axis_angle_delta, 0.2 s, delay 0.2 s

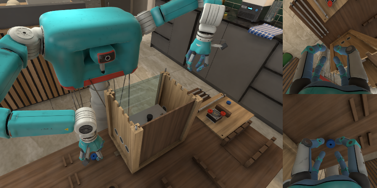R 407 -179 14, 0 0 -100, -95 -32 0, 42, tips 0 -28 123, 27 0 123, 0 28 123, -27 0 123. L 390 317 292, 0 -1 -100, 99 13 0, 31, tips 0 22 123, 23 0 123, 0 -22 124, -22 0 123. Base. Camera 769 -221 650, -61 43 -66, 52 85 7

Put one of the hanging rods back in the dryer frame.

right position: 0.0 0.0 0.0; gripper: 4.2; thumb: 0.0 0.0 0.0; index: 0.0 0.0 0.0; middle: 0.0 0.1 -0.1; ring: 0.0 0.0 0.0
left position: -2.6 6.9 -6.1; rotation: 0.01 -0.01 -1.00 17.8; gripper: 3.1; thumb: 0.0 0.0 0.0; index: 0.0 0.0 0.0; middle: 0.0 0.0 0.0; ring: 0.0 0.0 0.0
base: 0.0 0.0 0.0
